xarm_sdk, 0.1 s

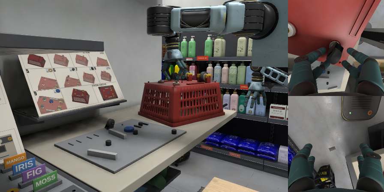R 334 -301 46, 0 0 -100, 0 100 0, 112, tips 19 -66 131, 19 66 131, -19 66 131, -19 -66 131. L 443 218 218, -10 -4 -99, -89 -43 11, 49, tips 18 34 130, 19 -32 131, -19 -23 129, -19 23 129. Base. Camera -363 887 303, 84 -51 -17, -52 -85 0
right.set_servo_cartesian([333.6, -301.3, 46.5, 180.0, -0.1, -180.0])
right.set_gripper_position(850)
right.move_thumb(18.6, -65.8, 131.2)
right.move_index(18.6, 65.7, 131.2)
right.move_middle(-18.6, 65.7, 131.2)
right.move_ring(-18.6, -65.7, 131.2)
left.set_servo_cartesian([442.8, 217.9, 218.3, 173.7, 0.2, -64.1])
left.set_gripper_position(374)
left.move_thumb(18.5, 33.8, 130.3)
left.move_index(18.6, -31.5, 130.7)
left.move_middle(-18.6, -22.9, 128.8)
left.move_ring(-18.6, 23.0, 129.1)
base.move(0.0, 0.0, 0.0)

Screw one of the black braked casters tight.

right.set_servo_cartesian([333.6, -301.4, 46.5, 179.9, -0.1, -180.0])
left.set_servo_cartesian([433.5, 210.6, 217.8, 177.4, 0.2, -29.5])
left.set_gripper_position(399)
left.move_thumb(18.5, 34.0, 130.9)
left.move_index(18.6, -34.7, 131.6)
left.move_middle(-18.6, -33.0, 131.2)
left.move_ring(-18.6, 33.1, 131.5)
base.move(0.1, 0.1, 0.0)
